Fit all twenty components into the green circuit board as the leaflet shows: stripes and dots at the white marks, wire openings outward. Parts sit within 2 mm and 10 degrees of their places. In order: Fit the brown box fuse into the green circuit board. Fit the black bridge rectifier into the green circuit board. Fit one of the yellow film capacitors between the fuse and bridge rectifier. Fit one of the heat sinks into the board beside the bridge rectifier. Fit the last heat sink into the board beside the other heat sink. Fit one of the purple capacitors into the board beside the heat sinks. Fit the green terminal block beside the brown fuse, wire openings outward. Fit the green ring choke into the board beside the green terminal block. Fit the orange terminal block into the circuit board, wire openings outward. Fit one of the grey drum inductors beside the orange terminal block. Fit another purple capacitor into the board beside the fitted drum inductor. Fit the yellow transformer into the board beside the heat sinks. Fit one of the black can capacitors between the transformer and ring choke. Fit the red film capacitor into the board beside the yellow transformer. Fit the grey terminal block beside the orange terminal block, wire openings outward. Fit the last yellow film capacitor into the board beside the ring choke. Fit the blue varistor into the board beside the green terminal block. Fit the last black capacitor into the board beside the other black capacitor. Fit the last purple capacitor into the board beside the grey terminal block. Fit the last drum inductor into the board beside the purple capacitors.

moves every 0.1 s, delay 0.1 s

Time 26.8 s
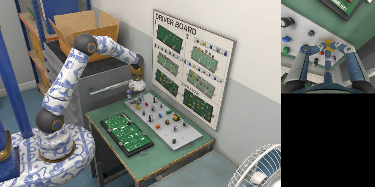C532 R491700545501600502446499584012t500487646i512507646m487507646e440597498

R475499454
R476500455
R479503460
R483506468m504499498
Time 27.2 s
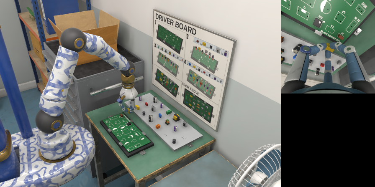C532 R481701525501600502446499584012t500487646i512507646m487507646e432587486

R490509481
R496509492
R499506499
R500502500
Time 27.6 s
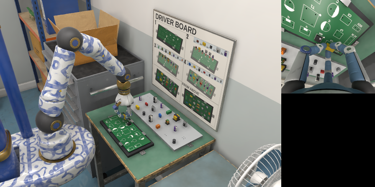C532 R477704518501600501446499584012t500487646i512507646m488507646e430585482

hold
hold
R500501500500501500500
R500502499500502500500
R500503499
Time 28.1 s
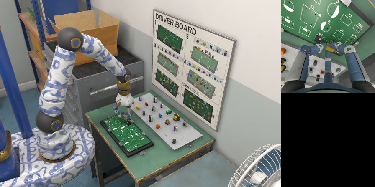C532 R477705518500600501446499584012t500487646i512507646m488507646e430585483

R500503500
R500504500
R500504500
hold
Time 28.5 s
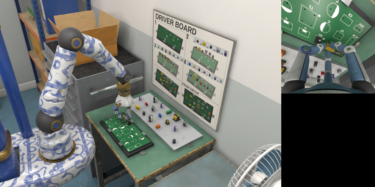C532 R477706518501600501447499585012t500487646i512507646m488507646e431586483

hold
hold
Rt500501500i498499499m502500499
Rt500501500i499500500m501500500
Rt500499500i501500500m499500500
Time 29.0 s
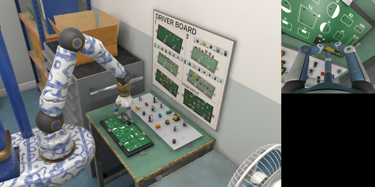C532 R477707518500600501447499585012t500487646i513507646m487507646e431586484

Rt500498500i502501500m498501500
Rt500497500i502501500m498501500
Rt500497500i502501500m498501500
Ri502501500
Rt500498500i502501500m499501500
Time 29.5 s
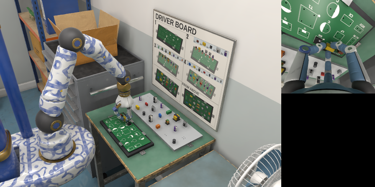C532 R477707518500600501447499585018t500483646i515508647m485509646e431586484

R501495500i501501500
R502486501
R510482506t500497500i502502500m497502500
R524484516e506505509
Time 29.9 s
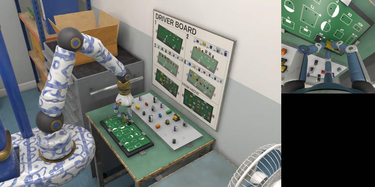C532 R478703519501600501447499585021t500482646i516509647m484509646e430585483

R536491523
R540496527
R541499526500499500500
R541500527
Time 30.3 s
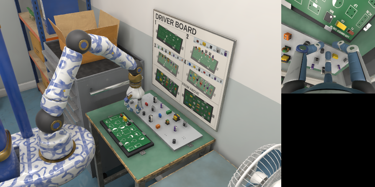C532 R493699528500600501447499585026t500479646i518510647m482511646e436590488

R541501526
R541501526
R535503523
R525508516
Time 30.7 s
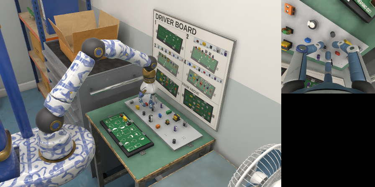C532 R510699539499600500446500584026t500479646i518511647m481511646e448601496

R513509508
R505505503501499499500
hold
hold
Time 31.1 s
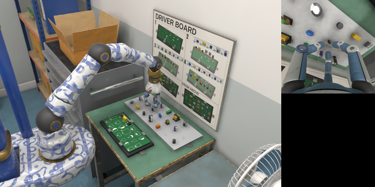C532 R515702543500600501446499584026t500479646i518511647m481511646e454608500

hold
R500505499
R500510499501501499500
R500513499
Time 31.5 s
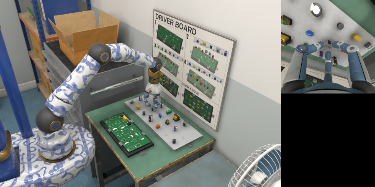C532 R515704542500600501446499584026t500479646i518511647m481511646e454608500

R500512499
R500511500
R500508500
R500504500
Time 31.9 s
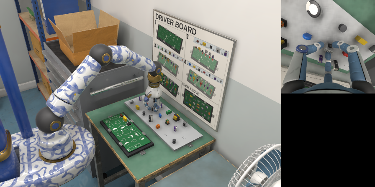C532 R515709542501600502446499584026t500479646i518511647m481511646e455609500

hold
R500500500
Rt500502500i498499500m502499500
Rt500504500i496497500m504498500
Rt500504500
Rt500504500i496497500m504498500
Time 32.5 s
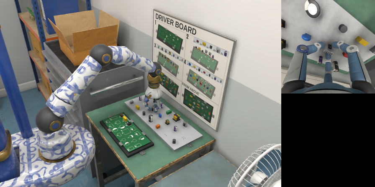C532 R515709542501600502446499584023t500481646i517510647m483510646e455609500

Rt500504500i495498500m504498500
Rt500502500i495498500m504497500
Rt500501499i497499498m502498498
Rt500503498i496498497m504498497
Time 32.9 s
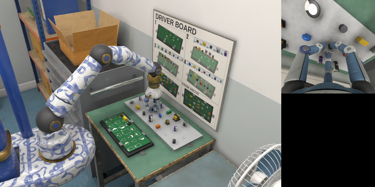C532 R515709542501600502446499584016t500484647i513507648m486508647e455609500

R500499500
R500495500
R499490499t500501500m504499499
R495483492e490488496
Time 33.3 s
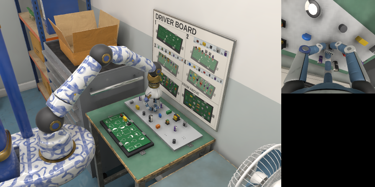C532 R515708542501600502446499584014t500485646i513507646m486508646e455609500

R490477483
R480481470
R473489458499500501500t500502499
R469495453
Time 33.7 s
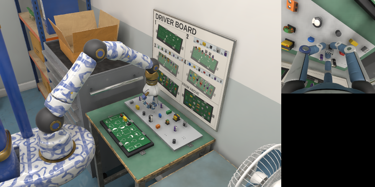C532 R511701535502600502446499584015t500485646i513507646m486508646e449601495

R468498452
R468499451
R469500453
R474504460m504500498
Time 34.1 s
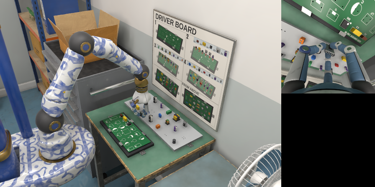C532 R497700515501600502446499584014t500485646i513507646m486508646e439589483

R480509468499499501500
R488511482
R495510493499500501500
R499506498
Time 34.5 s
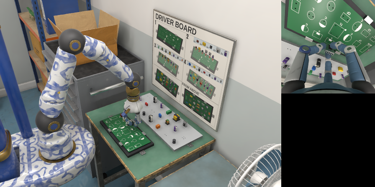C532 R488703502501600502446499584015t500485646i513507646m486508646e434585477

Rm504499499
R500500500
Ri495499498
hold
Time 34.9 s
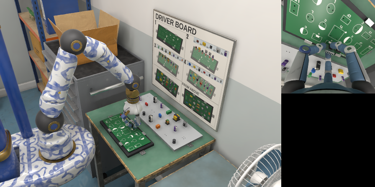C532 R488705501500600501446499584015t500485646i513507646m486508646e435585477

R500501499500502500500
R500503499500504500500t500501500
R500503499
R500503500
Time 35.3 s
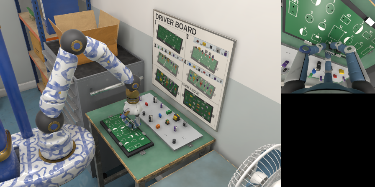C532 R488705501500600501448499586015t500485646i513507646m486508646e435586477

R500504500
R500504500
R500503499m505499498
hold
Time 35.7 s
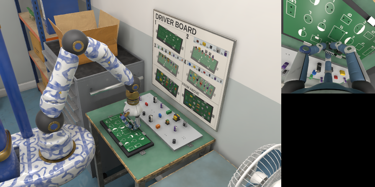C532 R488707501500600501449499586015t500485646i513507646m486508646e436586478

R499500500
Rm504499498
hold
R500500500
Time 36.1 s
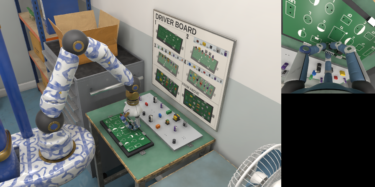C532 R488707501500600501449499586015t500485646i513507646m486508646e436586478

Ri498500499m502499499
Rt500499500i500499500m500500501
Ri501500500m499501500
Rt500498500i501501500m499501500
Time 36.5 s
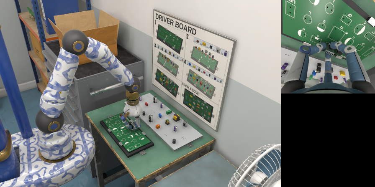C532 R488707501500600501449499586015t500485646i514507646m486508646e436586478

Rt500497500i502502500m498501500
Rt500497500i503502500m498502500
Rt500497500
Ri502502500m499501500
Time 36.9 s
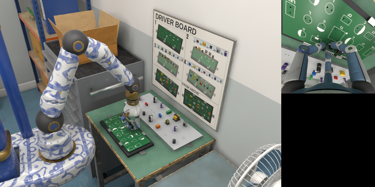C532 R488707501500600501449499586020t500482646i516508646m484510646e436586478

R500494500
R500485500t500499500
R508480501
R523480503
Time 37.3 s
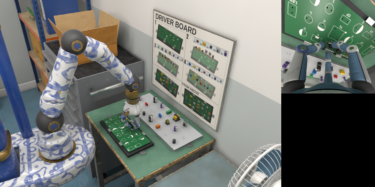C532 R488704501500600501449499586024t500480646i517510646m483510646e434585477

R537486504t500498500i502501500m498501500
R547493505
R553498506e532520514
R555500507500499499500m499500500
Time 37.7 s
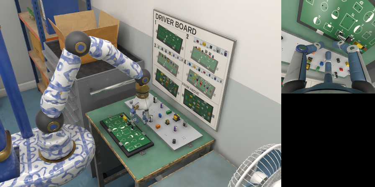C532 R502698503500600501449499586027t500478646i519511646m482511646e440588478

R554501508
R554501506501499499500
R554500507501499498500
R554500507500499498500
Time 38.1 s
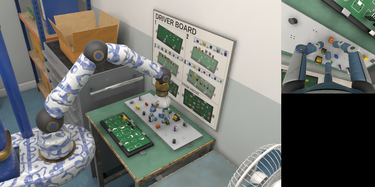C532 R525698505500600501448499585028t500478646i519511646m481511646e456600483

R553501507
R552502507
R542506505501499499500
R527512503
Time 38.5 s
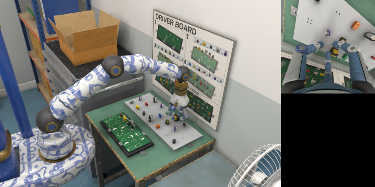C532 R547698508500600500447500585028t500478646i519511646m481511646e471618485

R514512502
hold
hold
hold
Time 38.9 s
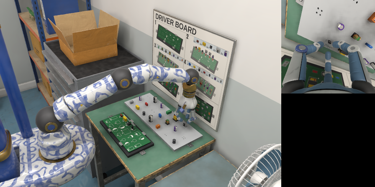C532 R555702509501600501446500584028t500478646i519511646m481511646e477630485

hold
R500505500
R499510499
R499513499
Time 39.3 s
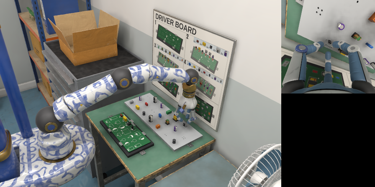C532 R555703509501600501446500584028t500478646i519511646m481511646e477629485

R500512500
R500511500
R500509500t500502500i498499500m502499500
Rt500504500i496498500m504498500
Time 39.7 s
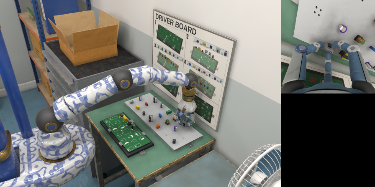C532 R555708509501600501446500584028t500478646i519511646m481511646e477631485

R500501500
Rt500504500i496498500m504497500
Rt500504500i496497500m504497500
Rt500504500i496497500m504497500
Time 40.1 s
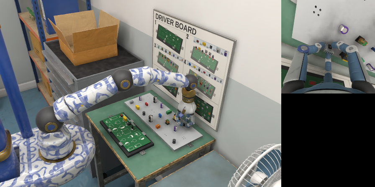C532 R555709509501600501446500584020t500482646i516509647m485509647e478631485

Rt500504500i495497500m502499500
Rt500502499i496498498m504498498
R499499500i496499497m505498497
R499496500
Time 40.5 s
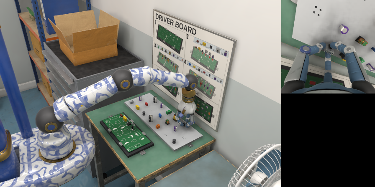C532 R555709509501600501446500584015t500485647i513507648m486508647e478631485

R499490500
R493482498
R483476495
R465479490e471450499
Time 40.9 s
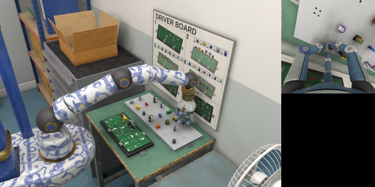C532 R553705508501600501446500584015t500485646i514507646m487507646e476627485

R450486486
R442493484t500502499
R442497483
R442499484
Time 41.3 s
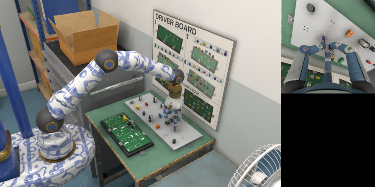C532 R535699503502600501446500584015t500485646i514507646m487507646e461605483

R441499484499500502500
R440500483
R442501484
R452505487
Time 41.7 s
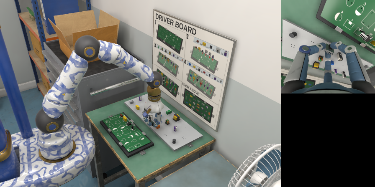C532 R510699496502600501446500584015t500485646i514507646m487507646e445590477

R465510490
R481513495
R492511498
R499507500
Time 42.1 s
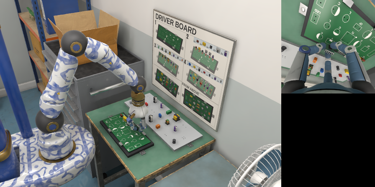C532 R494703492501600501446500584015t500485646i514507646m487507646e437585474

hold
R500500500
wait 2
R500501499
R501503499500499500500
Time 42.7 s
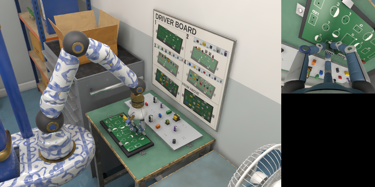C532 R494705492500600501446500584015t500485646i514507646m487507646e438586474

R500504500
R500503500
R500504500
R500504500
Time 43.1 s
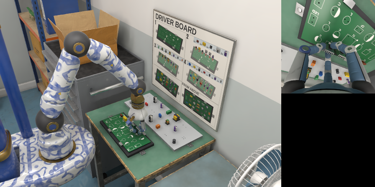C532 R494706492500600501445500584015t500485646i514507646m487507646e439586475

hold
hold
R500500500
hold
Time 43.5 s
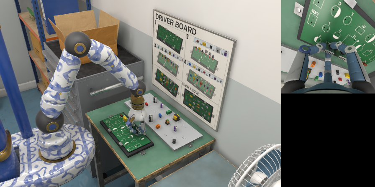C532 R494707492500600501445500584015t500485646i514507646m487507646e439587475

Ri497500499m503499499
Rt500501500i499500500m501500500
Rt500499500i501500500m499500500
Rt500498500i501501500m499501500
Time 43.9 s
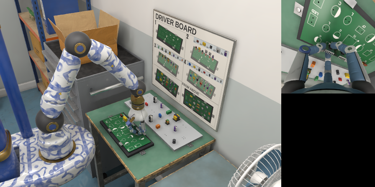C532 R494707492500600501446500584015t500485646i514508646m486507647e439587475

Rt500497500i502501500m498501500
Rt500497500i502501500
Ri502501500m498501500
Rm498502500
R500498499t500499500i501501500
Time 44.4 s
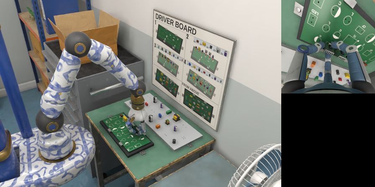C532 R494707492500600501446500584022t500481646i517509646m484509647e439587475

R500490499
R501482502
R508479513500502500500t500499500
R515482526500504500500
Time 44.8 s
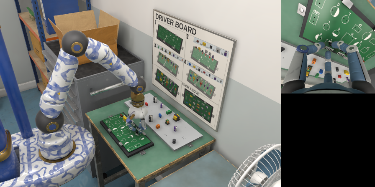C532 R494702493501600501446499584024t500480646i517510646m483510647e437585474

R522490538500505500500
R525496546500507500500e517516527
R527500549500509500500
R527501549501509499500
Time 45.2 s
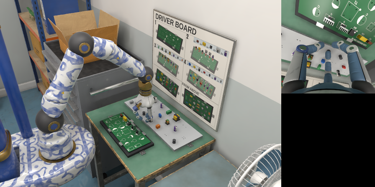C532 R504698510500600500454500589024t500480646i517510646m482510647e441589481

R527500548501509499500
R527500548501509499500
R527501549501509499500
R527501549501509499500
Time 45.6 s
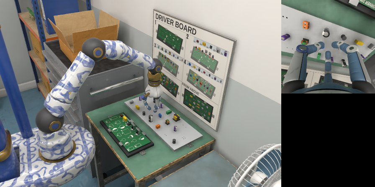C532 R516698530501600500466500594024t500480646i517510646m482510647e450600493

R526502546501508499500
R523505541501507499500
R516511528501505499500
R510516515
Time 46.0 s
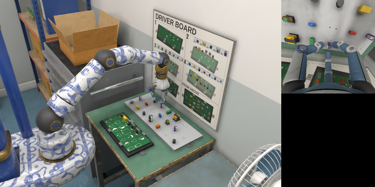C532 R526699549501600500476500597024t500480646i517510646m482510647e458616504

R505511506
hold
hold
hold
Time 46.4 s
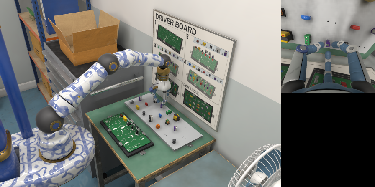C532 R527703551501600501477500597024t500480646i517510646m482510647e461623507

R500503499501501500500
R500506499
R500507500
R500507500
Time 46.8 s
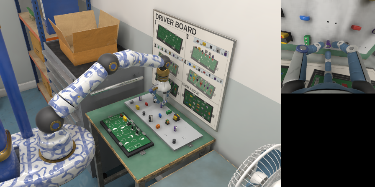C532 R527705551502600502478499598024t500480646i517510646m482510647e461623506

R499507500
R500507500t500502501i498499500m503499500
R500504500t500504501i496498500m505497500
Rt500504500i496498500
